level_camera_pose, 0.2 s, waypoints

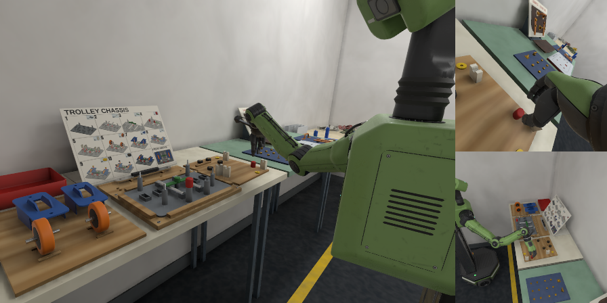R 147 300 1134, -1 100 0, 38 0 93, 37, tips 15 21 124, 23 73 125, 7 73 125, -10 40 66. Base. Camera 383, 2 26 97, 100 -6 0
R537575533499600500538500593037t500500500i500500500m500500500r500500500 B500500500

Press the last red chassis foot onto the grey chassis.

R537575534500600500538500593037m500499500
